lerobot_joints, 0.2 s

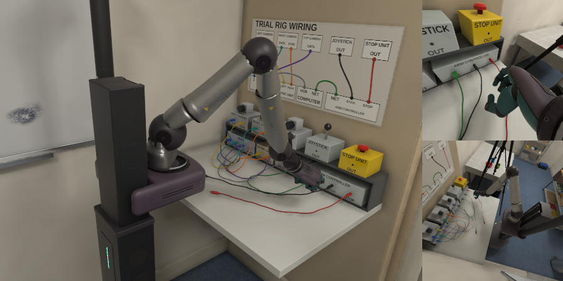R joints 46 47 21 114 6 -25 19, 548 -203 89, 40 29 -87, 59 -81 1, 12, tips 17 28 107, 18 66 108, 6 43 74, -10 40 66, -22 39 59. Torso joints 723. Base. Camera -447 -806 683, 60 71 -36, 77 -64 4
{"j1.pos": 46.1, "j2.pos": 46.8, "j3.pos": 20.6, "j4.pos": 114.3, "j5.pos": 6.4, "j6.pos": -24.7, "j7.pos": 18.8, "grip.pos": 12, "thumb_x.pos": 17.3, "thumb_y.pos": 28.2, "thumb_z.pos": 106.5, "index_x.pos": 17.6, "index_y.pos": 66.3, "index_z.pos": 108.0, "middle_x.pos": 6.4, "middle_y.pos": 43.4, "middle_z.pos": 74.3, "ring_x.pos": -10.1, "ring_y.pos": 40.3, "ring_z.pos": 66.1, "little_x.pos": -21.7, "little_y.pos": 39.4, "little_z.pos": 59.1, "t1.pos": 723.2, "forward.pos": 0.0, "left.pos": 0.0, "turn_left.pos": 0.0}

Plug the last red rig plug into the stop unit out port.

{"j1.pos": 57.9, "j2.pos": 47.5, "j3.pos": 30.0, "j4.pos": 119.3, "j5.pos": -11.8, "j6.pos": -22.1, "j7.pos": 18.5, "grip.pos": 12, "thumb_x.pos": 17.4, "thumb_y.pos": 28.0, "thumb_z.pos": 106.6, "index_x.pos": 17.6, "index_y.pos": 66.3, "index_z.pos": 108.0, "middle_x.pos": 6.4, "middle_y.pos": 43.4, "middle_z.pos": 74.4, "ring_x.pos": -10.1, "ring_y.pos": 40.6, "ring_z.pos": 65.6, "little_x.pos": -21.5, "little_y.pos": 39.4, "little_z.pos": 58.7, "t1.pos": 723.2, "forward.pos": 0.2, "left.pos": 0.0, "turn_left.pos": 0.0}
